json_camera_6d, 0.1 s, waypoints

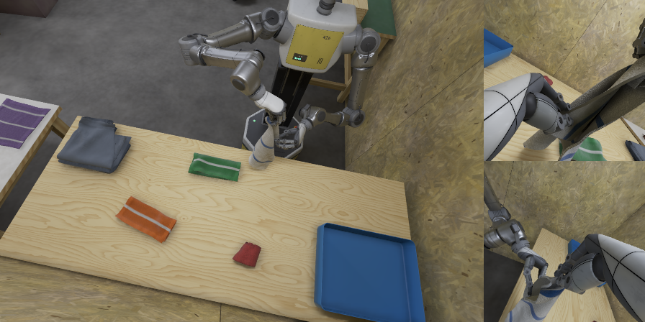R 133 -170 916, 10 44 89, 92 31 -26, 0, tips 17 44 135, 26 55 136, 6 56 135, -11 51 131. L 165 -96 1073, -97 17 20, -7 -90 44, 0, tips 17 -43 134, 26 -54 136, 5 -52 135, -11 -51 132. Base. Camera 1150, 8 -42 -90
{"right": {"position": [0.133, -0.170, 0.916], "rotation": [0.389, -0.841, 0.375, 0.916, 0.310, -0.256], "gripper": 0.000, "thumb": [0.017, 0.044, 0.135], "index": [0.026, 0.055, 0.136], "middle": [0.006, 0.056, 0.135], "ring": [-0.011, 0.051, 0.131]}, "left": {"position": [0.165, -0.096, 1.073], "rotation": [-0.251, -0.407, -0.878, -0.067, -0.898, 0.435], "gripper": 0.000, "thumb": [0.017, -0.043, 0.134], "index": [0.026, -0.054, 0.136], "middle": [0.005, -0.052, 0.135], "ring": [-0.011, -0.051, 0.132]}, "base": [0.000, 0.000, 0.000]}

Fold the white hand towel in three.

{"right": {"position": [0.133, -0.174, 0.913], "rotation": [0.389, -0.842, 0.375, 0.916, 0.310, -0.255], "gripper": 0.000, "thumb": [0.024, 0.088, 0.107], "index": [0.017, 0.027, 0.121], "middle": [0.005, 0.043, 0.128], "ring": [-0.011, 0.052, 0.132]}, "left": {"position": [0.184, -0.095, 1.061], "rotation": [-0.356, -0.417, -0.836, -0.014, -0.892, 0.451], "gripper": 0.000, "thumb": [0.023, -0.087, 0.108], "index": [0.017, -0.027, 0.121], "middle": [0.005, -0.037, 0.127], "ring": [-0.011, -0.052, 0.132]}, "base": [-0.001, 0.000, -0.001]}
